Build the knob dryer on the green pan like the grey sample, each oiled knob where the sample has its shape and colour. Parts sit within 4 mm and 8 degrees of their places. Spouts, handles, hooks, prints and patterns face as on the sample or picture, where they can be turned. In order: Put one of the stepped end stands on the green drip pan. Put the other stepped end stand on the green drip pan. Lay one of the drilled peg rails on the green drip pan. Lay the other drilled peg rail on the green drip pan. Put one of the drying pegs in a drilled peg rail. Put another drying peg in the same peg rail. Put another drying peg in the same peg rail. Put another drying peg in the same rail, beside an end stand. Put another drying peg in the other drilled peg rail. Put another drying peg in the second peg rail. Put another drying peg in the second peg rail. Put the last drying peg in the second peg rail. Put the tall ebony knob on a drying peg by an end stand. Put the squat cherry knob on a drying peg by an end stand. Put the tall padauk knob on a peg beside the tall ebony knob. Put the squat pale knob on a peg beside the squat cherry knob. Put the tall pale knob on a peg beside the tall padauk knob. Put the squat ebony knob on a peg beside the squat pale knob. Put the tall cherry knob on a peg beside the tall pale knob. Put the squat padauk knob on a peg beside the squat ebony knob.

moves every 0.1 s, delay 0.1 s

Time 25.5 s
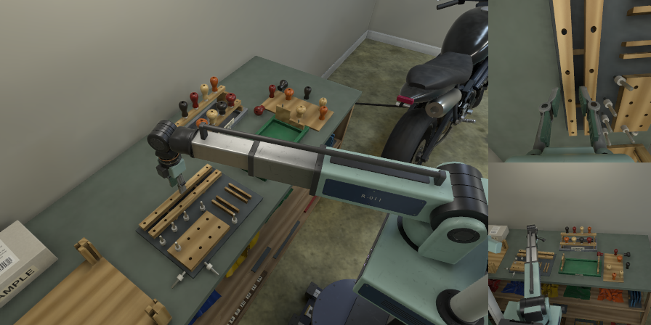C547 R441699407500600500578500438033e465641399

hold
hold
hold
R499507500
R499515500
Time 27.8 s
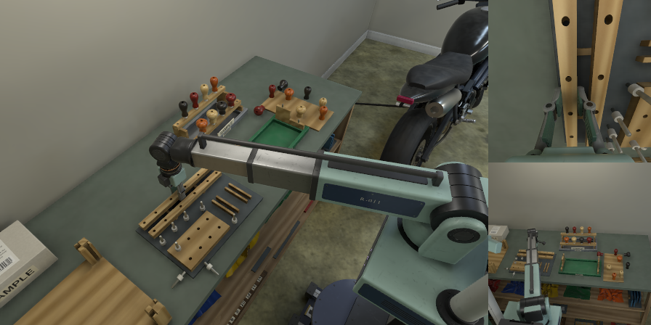C547 R440708407500600500579500439023e464650399

R519452517
R530452529
R540459538500499500500
R547469544
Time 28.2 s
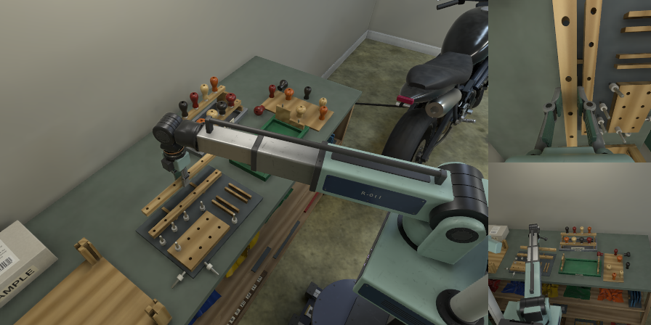C547 R446694413500600500579500439023e468638403

R551477548
R553484550
R554487551
R554489551
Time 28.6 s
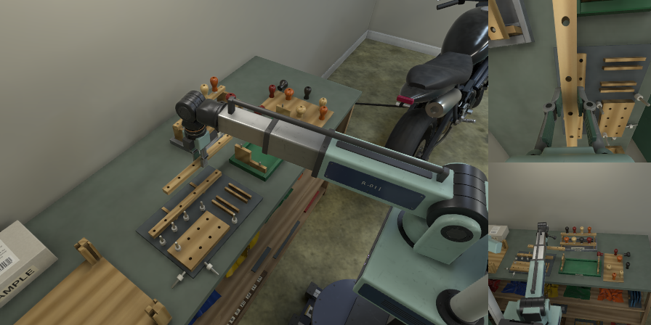C547 R462686428500600500580500440023e483631415

R555490551500499500500
R555490551
R554490551
R554490551
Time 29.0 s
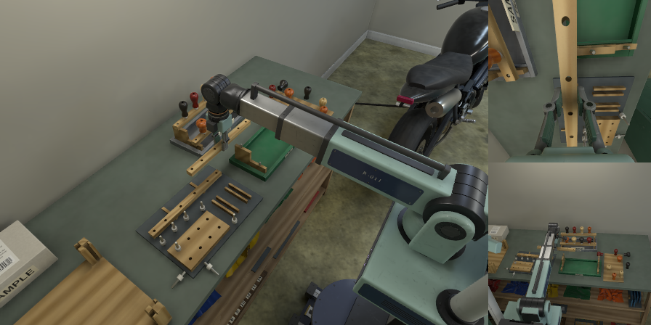C547 R480683444499600500580500441023e498628428

R554490551
R555491551
R555491551
R554494551500499499500
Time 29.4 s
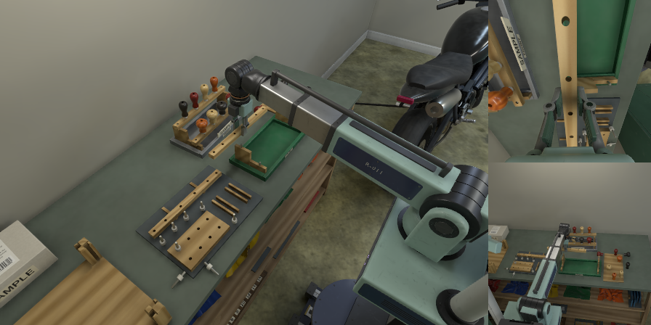C547 R497680460499600500581500441023e513626442

R552497550
R546504543
R537509535
R524514522
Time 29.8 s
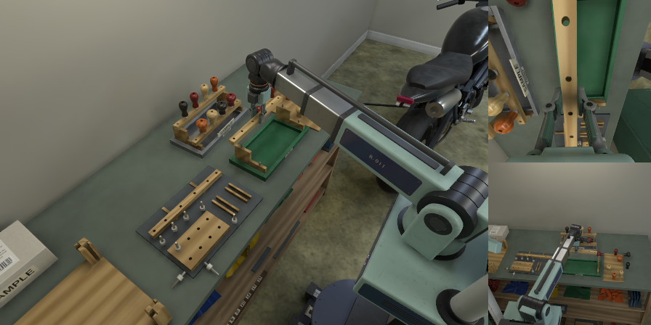C547 R513680475500600499581500441023e527625455

R513515512
R505511505
hold
hold
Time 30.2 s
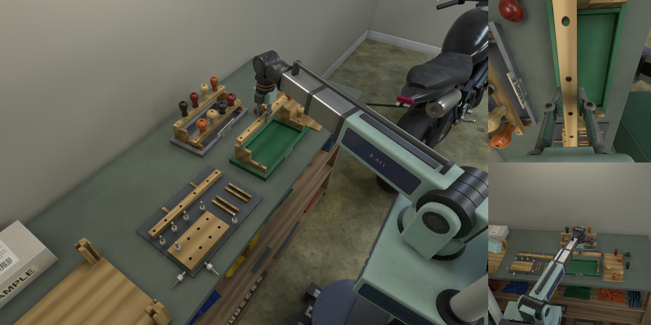C547 R517684480500600500581500441023e532628460

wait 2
R500501500
R500503500
R500505500501500500500
R500507500
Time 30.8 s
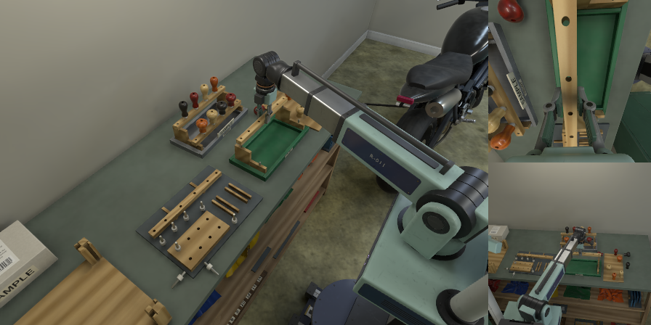C547 R517684480500600500581500441023e532629460

R500507499
R500507499
R500507500
R500507500
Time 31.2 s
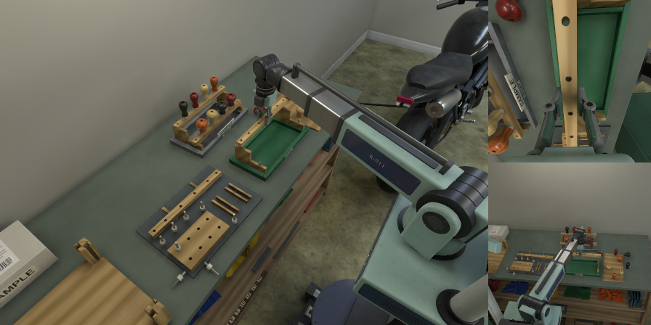C547 R517687480500600501581500441023e532631460

R500507500
R500507500
R500507500
R500507500
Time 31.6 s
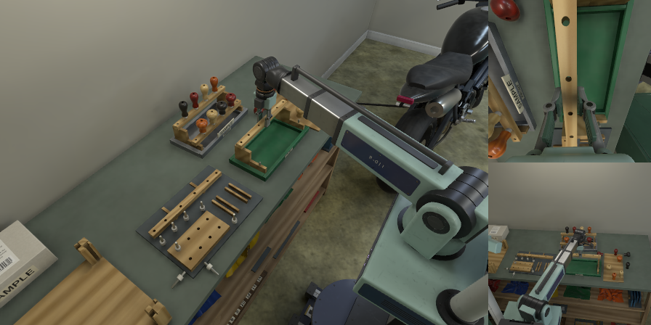C547 R517689480500600501581500441023e532633459

R500506500
hold
hold
hold
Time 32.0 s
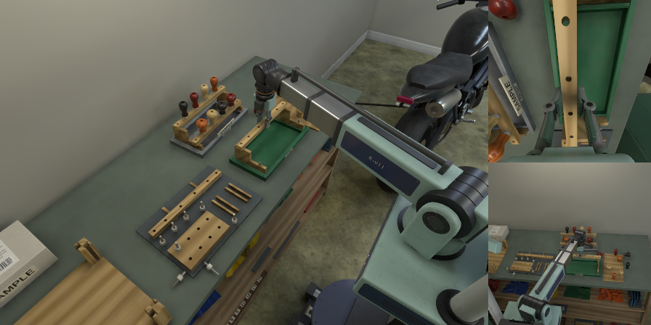C547 R517691480500600500581500441023e532635460

R500501500500500500512
hold
hold
hold
hold
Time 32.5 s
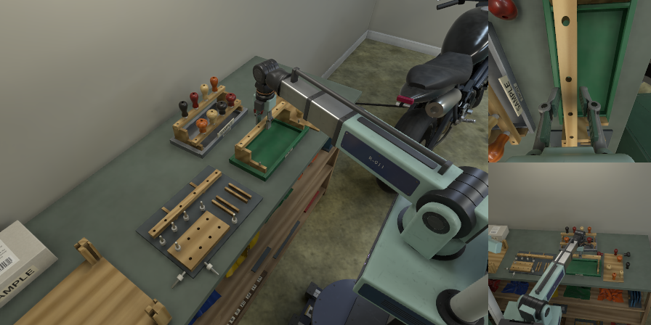C547 R517691480500600500581500441035e532635460

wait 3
R500489499
R498478497
R488468486
R477466473500500500503
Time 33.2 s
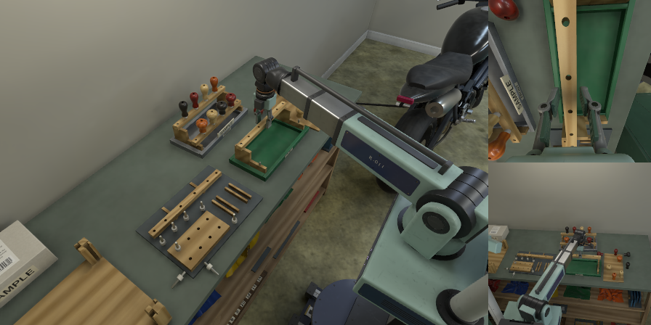C547 R517688479500600500581500441035e532633459

R466474460
R459484451
R455495446
R453502444
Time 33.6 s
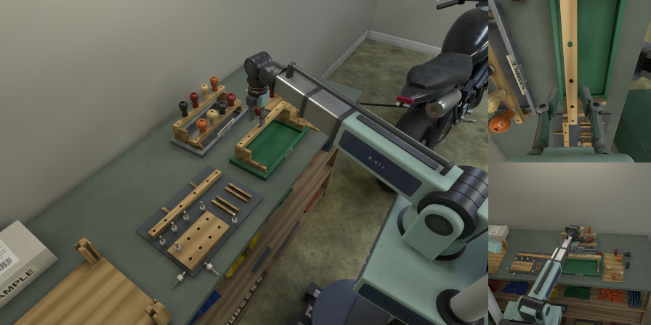C547 R506679467500600501581500441038e522625447

R452506444499501500500
R452508444
R452509444
R453509444
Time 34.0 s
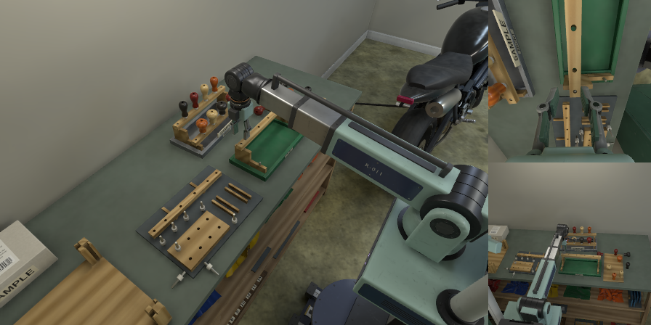C547 R493681452500600500581500441038e512626435

R453508444
R453508443
R452508443500501501500
R452509443
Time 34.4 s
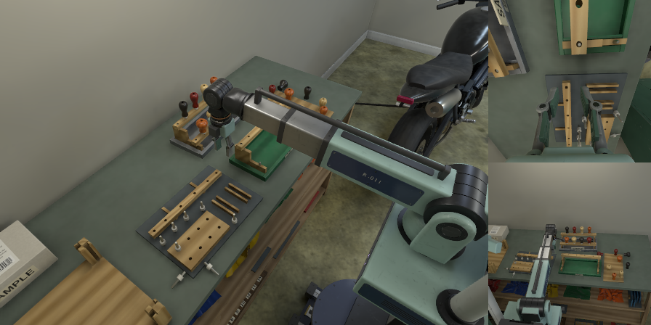C547 R478683434501600500580500441038e499628421

R453510444
R453513445
R455518447
R458523450
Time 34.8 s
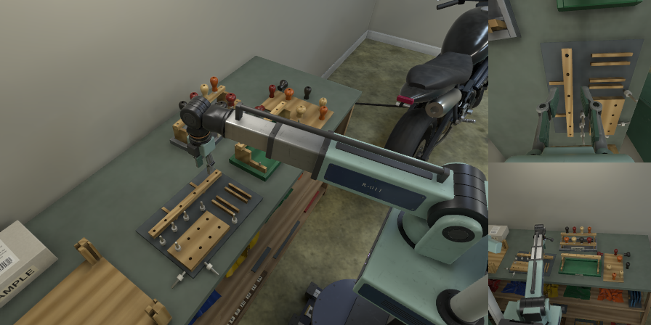C547 R463686416500600501580500440038e486631406

R466527460
R475529470
R486526482499501500500
R492520490
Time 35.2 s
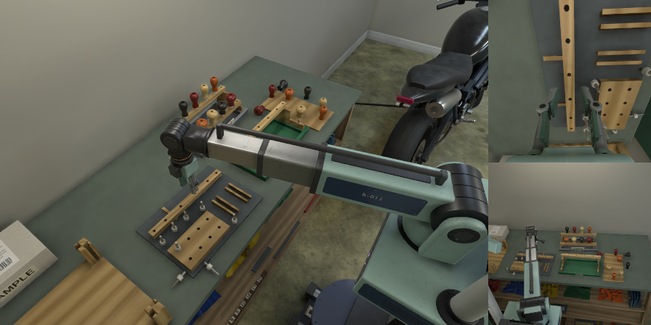C547 R451694403500600501580500440038e475638394

R497513496
hold
hold
hold
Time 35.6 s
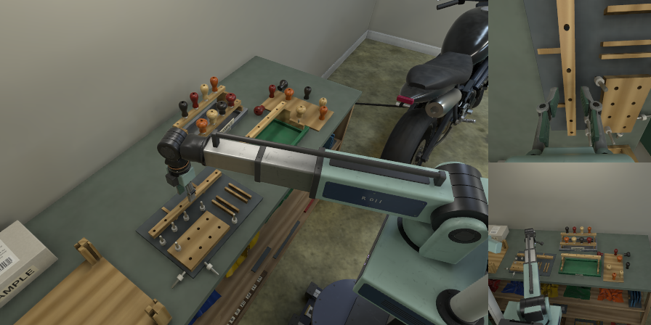C547 R449700400500600500579500439038e473642393

hold
R500508500
R500515500
R500522500
R500523500
